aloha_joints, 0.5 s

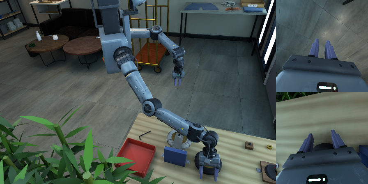R joints 20 50 34 44 -9 -77 -103, 322 -892 37, -14 -42 -90, -88 46 -8, 60. L joints 91 -12 -108 67 -74 8 -113, 465 -111 69, 0 0 -100, -97 23 0, 24. Torso joints 437. Base. Camera -87 -1347 1014, 14 79 -60, 97 -22 -7
[1.597, -0.207, -1.879, 1.176, -1.291, 0.139, -1.972, 0.25, 0.348, 0.868, 0.586, 0.768, -0.163, -1.348, -1.794, 0.64, 0.437, 0.000, 0.000, 0.000]

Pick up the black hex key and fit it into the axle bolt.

[1.598, -0.202, -1.880, 1.180, -1.291, 0.138, -1.974, 0.25, 0.354, 0.775, 0.677, 0.872, -0.205, -1.452, -1.777, 0.64, 0.437, 0.000, 0.000, -0.001]
